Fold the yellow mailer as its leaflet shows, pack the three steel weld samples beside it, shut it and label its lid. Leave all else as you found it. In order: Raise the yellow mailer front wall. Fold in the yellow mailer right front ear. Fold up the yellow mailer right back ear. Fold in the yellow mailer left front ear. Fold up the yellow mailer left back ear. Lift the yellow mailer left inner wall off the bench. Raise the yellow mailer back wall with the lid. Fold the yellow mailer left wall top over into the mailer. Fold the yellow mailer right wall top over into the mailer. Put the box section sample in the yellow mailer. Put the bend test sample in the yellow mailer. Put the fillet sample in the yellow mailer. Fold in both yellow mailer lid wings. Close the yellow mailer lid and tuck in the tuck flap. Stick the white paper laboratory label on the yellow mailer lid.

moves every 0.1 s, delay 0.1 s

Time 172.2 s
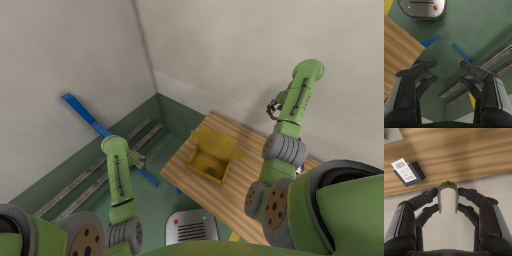C553 R611623362512599511430500571033t519476645i518525646m482525646r482475646e571592292 L423674312499600507401500488043t519530646i518471646m482470646r482530647e447629236 E493553

hold
hold
hold
hold
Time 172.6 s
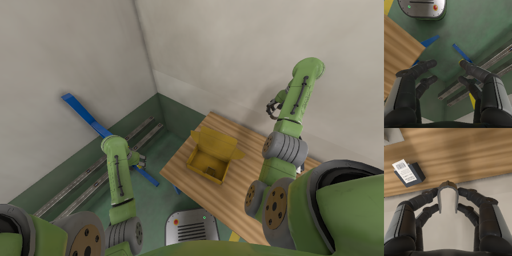C553 R611623362511599511430500571033t519476645i518525646m482525646r482475646e571592292 L423674312499600507401500488043t519530646i518471646m482470646r482530647e447629236 E493553

hold
hold
B498503493
B494508481
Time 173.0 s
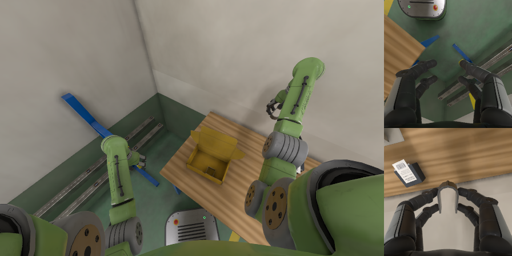C553 R611623362511599511430500571033t519476645i518525646m482525646r482475646e571592292 L423674312499600507401500488043t519530646i518471646m482470646r482530647e447629236 E493553

B490515467
B486520455
B483526444
B480530435
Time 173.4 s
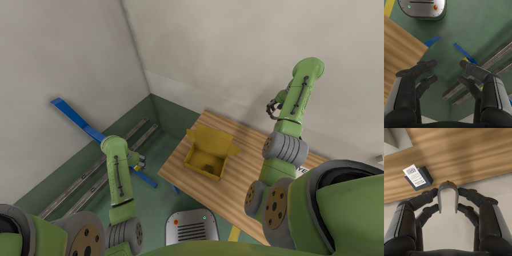C553 R610624361511599510430500571033t519476645i518525646m482525646r482475646e570592291 L422674311499600507401500488043t519530646i518471646m482470646r482530647e446629234 E493553

B479533428
B478534424
B478535422
B478535423
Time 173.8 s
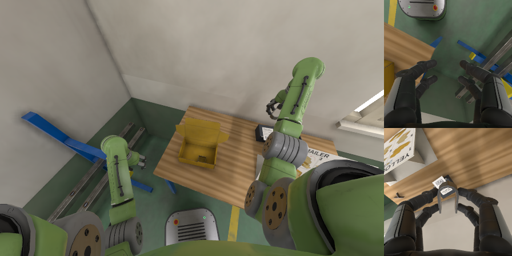C553 R611623362511599511430500571033t519476645i518525646m482525646r482475646e571592293 L422674312499600507401500488043t519530646i518471646m482470646r482530647e447629237 E493553

B479534426
B480531432
B482527440
B485522451
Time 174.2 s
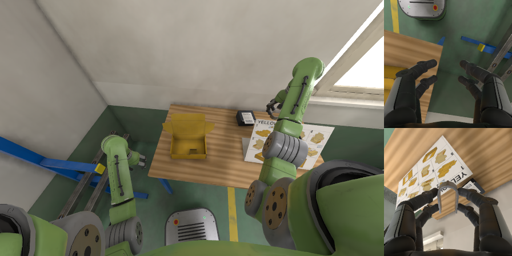C553 R611623362511599511430500571033t519476645i518525646m482525646r482475646e572592291 L423674312499600507401500488043t519530646i518471646m482470646r482530647e446629237 E493553

B489516464
B493510477
B497504490
hold
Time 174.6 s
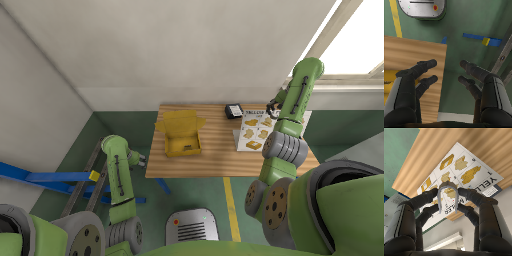C553 R611623363511599511430500571033t519476645i518525646m482525646r482475646e572592293 L423674312500600507401500488043t519530646i518471646m482470646r482530647e447629237 E493553

hold
hold
hold
hold
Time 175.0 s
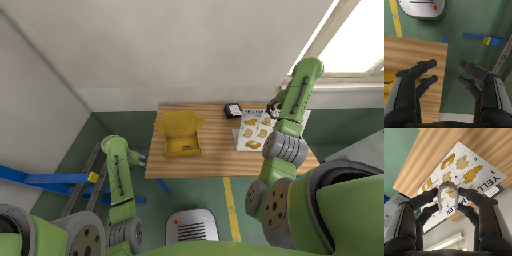C553 R611624362511599510430500571033t519476645i518525646m482525646r482475646e571592292 L422674312499600507401500488043t519530646i518471646m482470646r482530647e446629236 E493553

hold
hold
hold
hold
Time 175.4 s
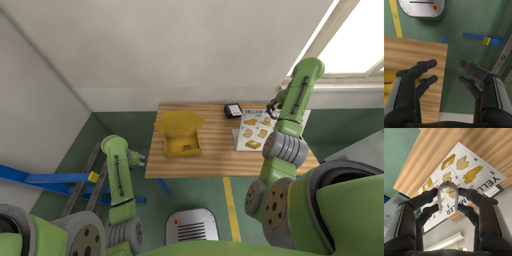C553 R611623362511599511430500571033t519476645i518525646m482525646r482475646e571592293 L423674312499600507401500488043t519530646i518471646m482470646r482530647e447629236 E493553

R478509500500495500500
R457518500500491500500t499522491i501467485m501467485r501534485
R446522500500489500500i501467485m501467485r501534485
R445522501500489500500i501467485m501466485r501534485
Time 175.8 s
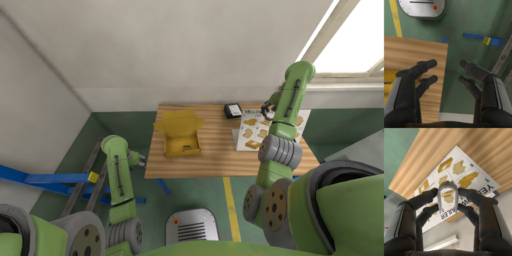C553 R602628362510599511425500567033t519476646i518525646m482525646r482475646e566596290 L422674312499600507401500488043t519530646i518471646m482470646r482530647e446629236 E493553

R446523502500488500500i501467485m501466485r501533485
R448524502500488501500i501467485m501466485r501533485
R449524502500489501500i501467485m501466485r501533485
R448523502500489501500i501467485m501466485r501534485e481519494 Le500499501
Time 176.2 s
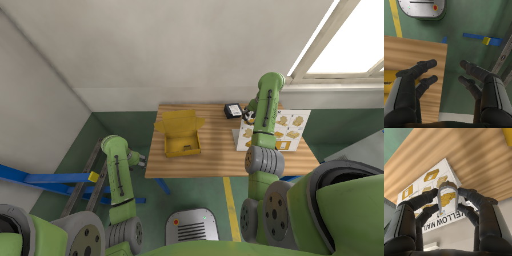C553 R578639364508599513414500551033t518476646i518525646m482525646r482475646e555605285 L423674312499600507401500488043t519530646i518471646m482470646r482530647e447629236 E493553

R448523502500489500500i501467485m501466485r501534485
R448523501500488500500i501467485m501466485r501534485
R447523501500488501500i501467485m501466485r501534485
R447523502500488501500i501467485m501466485r501534485
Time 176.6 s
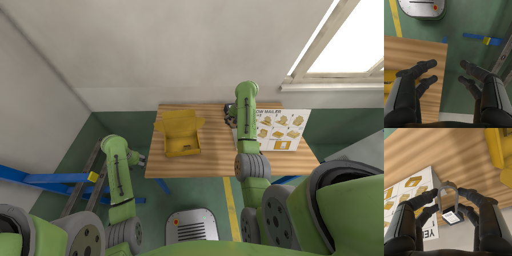C553 R555648365507599514407501536033t518476646i518525646m482525646r482475646e547611283 L423674312499600507401500488043t519530646i518471646m482470646r482530647e447628236 E493553

R448523502500489501500i501467485m501466485r501534485
R449523502501489501500i501467485m501466485r501533485
R449522502501488501500i501467485m501466485r501533485
R448522502500488500500i501467485m501466485r501533485
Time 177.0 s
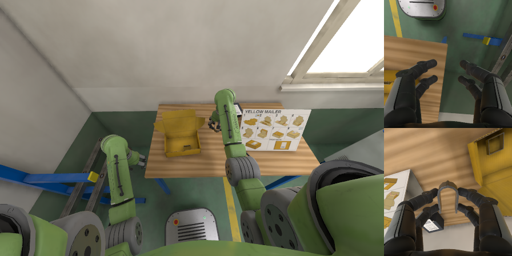C553 R534658367504599515402500521033t518476646i518525646m482525646r482475646e540615283 L423674312499600507401500488043t519530646i518471646m482470646r482530647e447628236 E493553

R448523502500489500500i501467485m501466485r501534485
R448523502501489501500i501467485m501466485r501534485
R448523502501489501500
R448522502501488501500
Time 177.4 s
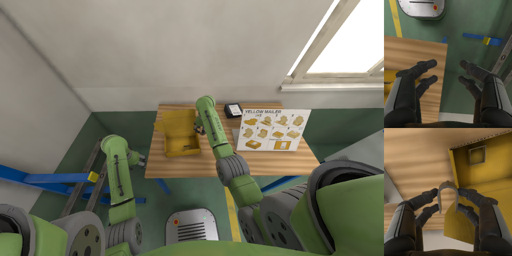C553 R514667368502599515400501506033t518476646i518525646m482525646r482475646e535617285 L423674312499600507401500488043t519530646i518471646m482470646r482530647e447628236 E493553

R449522502501488501500
R453524502501489501500
R470535501
R489545500500498501500
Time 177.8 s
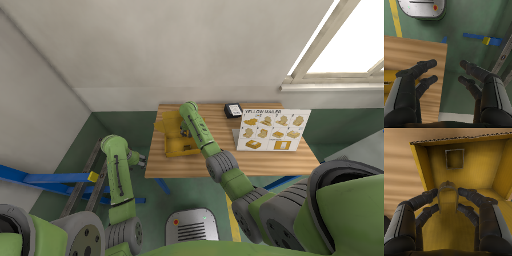C553 R493678369499599515401501490033t518476646i518525646m482525646r482475646e526617289 L423674312499600507401500488043t519530646i518471646m482470646r482530647e447628236 E493553

R501545499
R503537499501500501500
R503529499
R502522499t500517494i501474490m501474490r501526490
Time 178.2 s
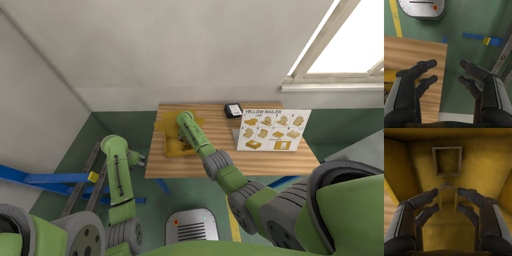C553 R490697369498599515401500488033t518476646i518525646m482525646r482475646e524622291 L423674312499600507401500488043t519530646i518471646m482470646r482530647e447628236 E493553

R502512500t500506499i500491498m500491498r500509498
Rt500499500i500501500m500501500r500499500
R501500499t500499500i500501500m500501500r500499500
Rt500499500i500501500m500501500r500499500
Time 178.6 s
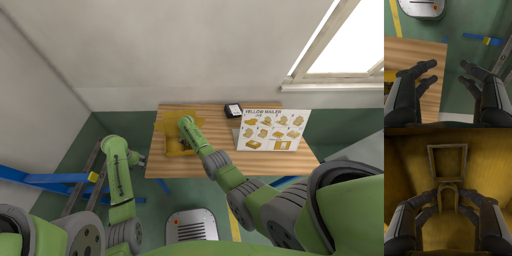C553 R490702369498599515401500488036t518475646i518526646m482526646r482474646e524622292 L423674312500600507401500488043t519530646i518471646m482470646r482530647e448628236 E493553

Rt500498500i500502500m500502500r500499500
Rt500496500i500504500m500504500r500496500
R501499499t500495500i500505500m500505500r500495500
Ri500506500
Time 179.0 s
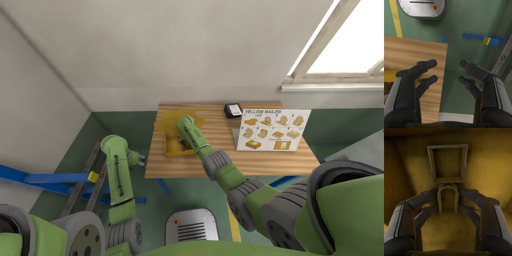C553 R490702369498599515401500488042t518471646i518529646m482529646r482471646e524622292 L423674312499600507401500488043t519530646i518471646m482470646r482530647e447628236 E493553

hold
R501497499i500501500
R501485499
R501470499
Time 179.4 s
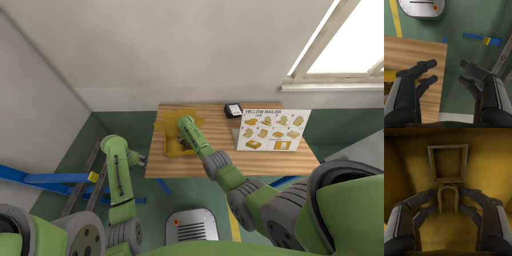C553 R490701369498599515401500488049t518468646i518533646m482532646r482468646e524622291 L423674312500600507401500488043t519530646i518471646m482470646r482530647e447628236 E493553

R500455500
R501448499t500502500i500498500m500498500r500502500
R504454497496500499500t500508500i500493500m500492500r500508500
R508467492492500498500t500511500i500489500m500489500r500511500
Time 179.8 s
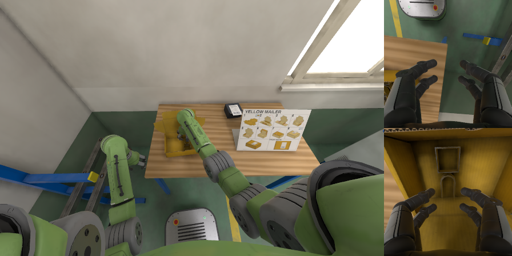C553 R490683369498599516401500488047t518469646i518532646m482532646r482468646e525618290 L423674312500600507401500488043t519530646i518471646m482470646r482530647e447628236 E493553

R516476485490501497500t500511500i500489500m500489500r500511500e502488506
R525480478489501497500t500504500i500490500m500491500r500509500e508494499
R533483471488501497500t500504500i500496500m500496500r500504500
R539485466488501497500t500503500i500496500m500497500r500504500
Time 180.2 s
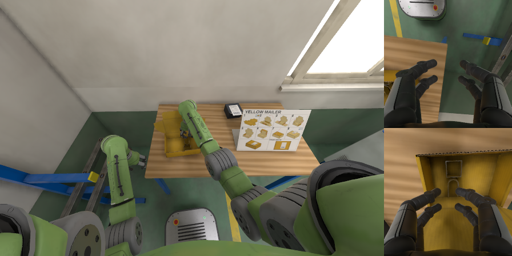C553 R498674361501600502401502488024t518480646i518520646m482519646r482481646e529616288 L423675312500600507401500488043t519530646i518471646m482470646r482530647e448629236 E493553

R543488464488501497500t500503499i500497499m500496499r500504499
R546490465488501497500t500508497i500488496m500487495r500513495
R546492468487501496500t500500501i500500501m500499500r500501500
R545493472488501497500t500504499i500494498m500494498r500506498
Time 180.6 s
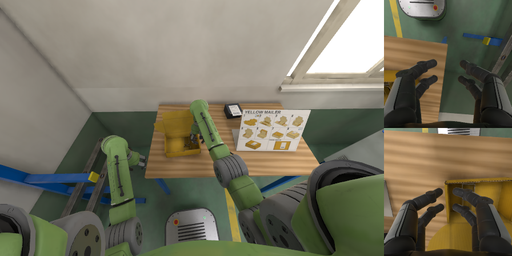C553 R515669347505599487401504490011t518486645i518513644m482512644r482488644e536613282 L423675312500600507401500488043t519530646i518471646m482470646r482530647e447629236 E493553

R545494477493501500500t500497502i500505503m500506503r500494503
R546494481498501502500t500498501e519494481 Le500501501
R550494483500501504500i500504502e519500480
R553494485501501504500
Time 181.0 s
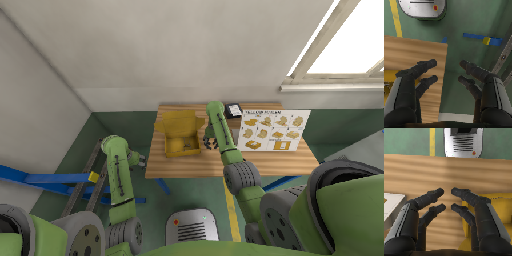C553 R534667338503598480400502491016t518484646i518516647m482516646r482485646e544612273 L423675312500600507401500488043t519530646i518471646m482470646r482530647e447630236 E493553

R555496487502501504500
R556495490502501504500
R557496490502501505500
R556496490502501504500
